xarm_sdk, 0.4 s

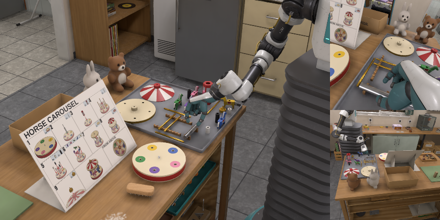R 297 -423 865, 42 7 -91, 17 -99 0, 19, tips 15 24 124, 15 70 125, 6 44 74, -10 40 66, -22 39 59. Base. Camera 1478 472 1860, -63 -56 -54, -66 75 0
arm.set_servo_cartesian([296.7, -423.2, 865.0, -180.0, -25.0, 9.8])
arm.set_gripper_position(164)
arm.move_thumb(15.0, 23.5, 124.2)
arm.move_index(15.1, 70.4, 125.3)
arm.move_middle(6.2, 43.6, 74.3)
arm.move_ring(-9.9, 40.0, 66.0)
arm.move_little(-21.5, 39.2, 59.5)
base.move(0.0, 0.0, 0.0)

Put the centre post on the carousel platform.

arm.set_servo_cartesian([297.5, -422.8, 841.5, -180.0, -25.0, 9.8])
arm.set_gripper_position(158)
arm.move_thumb(14.8, 23.6, 124.2)
arm.move_index(14.4, 69.8, 125.4)
arm.move_middle(6.1, 43.7, 73.8)
arm.move_ring(-9.9, 40.1, 66.1)
arm.move_little(-21.3, 39.2, 59.6)
base.move(-0.1, 0.0, 0.0)
